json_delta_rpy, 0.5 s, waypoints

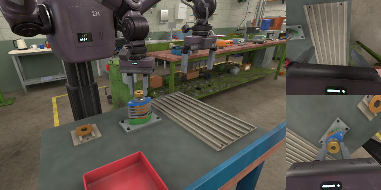R 453 -5 1012, 0 0 -100, -85 -52 0, 37. L 545 224 1068, 0 0 -100, 38 93 0, 110. Base. Camera 844 -336 1219, -68 61 -40, 68 73 -4

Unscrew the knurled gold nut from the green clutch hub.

{"right": {"position": {"x": -4.5, "y": 1.4, "z": 0.5}, "rotation": {"roll": 0.0, "pitch": 0.3, "yaw": 63.7}, "grip": 0.25}, "left": {"position": {"x": -0.6, "y": 0.0, "z": 0.5}}, "base": {"forward": -0.3, "left": 0.0, "turn_left": 0.0}}
